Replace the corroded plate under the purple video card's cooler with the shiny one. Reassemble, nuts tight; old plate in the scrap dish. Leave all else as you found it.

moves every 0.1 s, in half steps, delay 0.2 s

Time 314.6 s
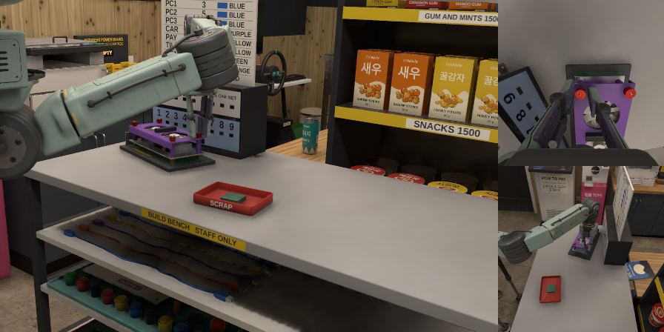C517 R471580586500600500440500420022e483528497

R500502500500400500500
R500500500500402500500
R501500499501400499500e506516500
R501500501501400499500
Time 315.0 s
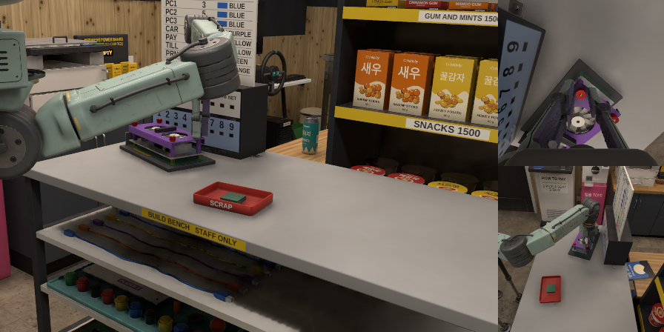C517 R471580586500600500499500400022e484532497

R501500501500400500500e501512504
R500500500500424500486
R500500500500460500500
hold
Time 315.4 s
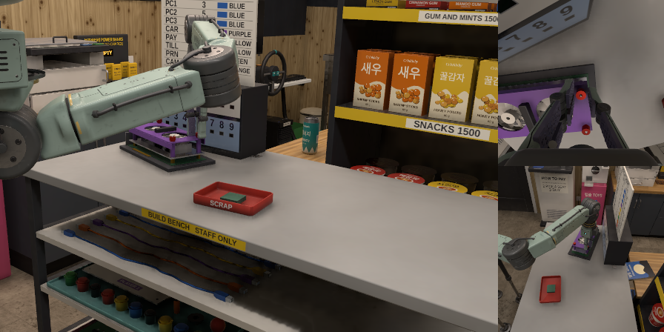C517 R472580586500600500562501422021e485535498

hold
hold
hold
R500500500500500500500
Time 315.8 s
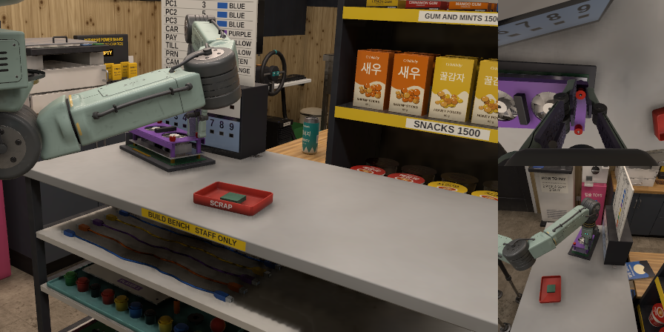C517 R472580586500600500566500425014e485535498

hold
hold
R500500500500542500500
R499500501500582500500e497486497
R499500501500600500500
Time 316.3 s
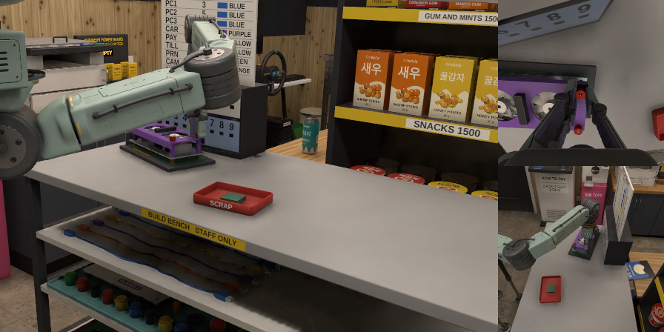C517 R472580586500600500558500418014e485535498

R501500501500600500500e496482498
R501500501500602500500
R499500501500602500500e494478497
R499500501500600500500
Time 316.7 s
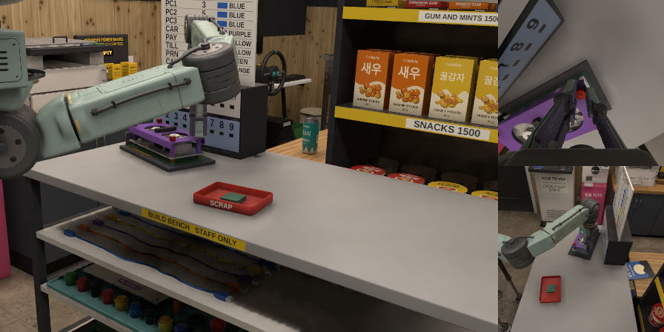C517 R472580586500600500489500401013e484532497

R500500500500600500500e493478496
R501500501500602500500
R499500501500592500500
R499500501500558500500
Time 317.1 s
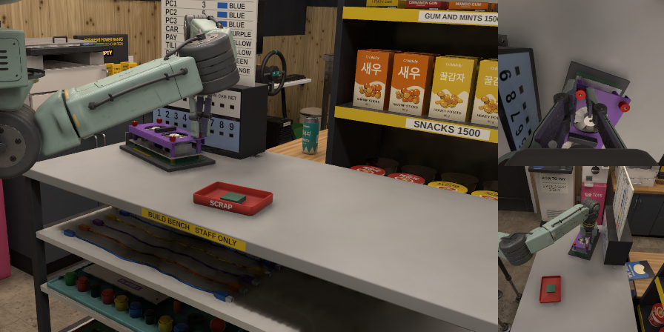C517 R472580586500600500431500427014e483527497

R500500500501522499500e497490497
hold
hold
R500500500500500500515
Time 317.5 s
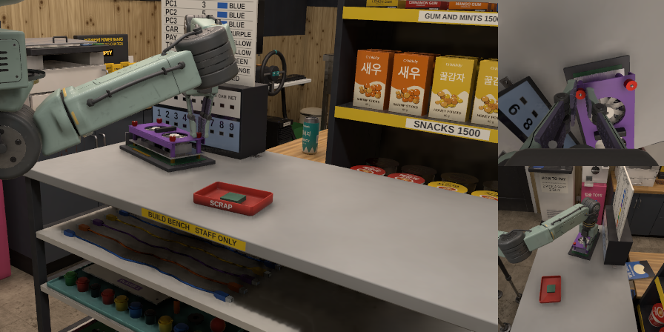C517 R471580586500600500411500455013e482526496

hold
hold
hold
hold
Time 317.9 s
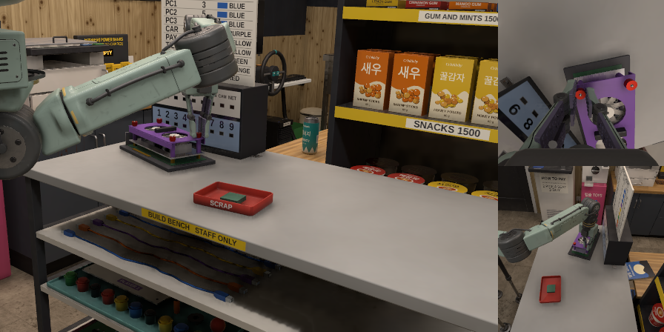C517 R471580586500600500411500455020e482526496

hold
R500498500
R500486500
R499470499500500500540
R492446488500490500540
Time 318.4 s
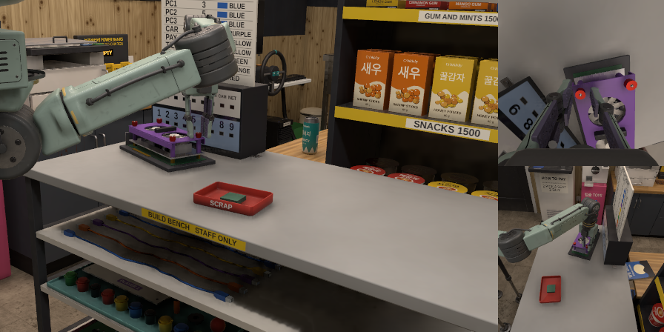C517 R471579586500600500411500455029e482525496

R483428473500476500540e494466479
R469438447500448500540e503472459
R457462428500422500540e515492445
R452478419499410501540e519506441
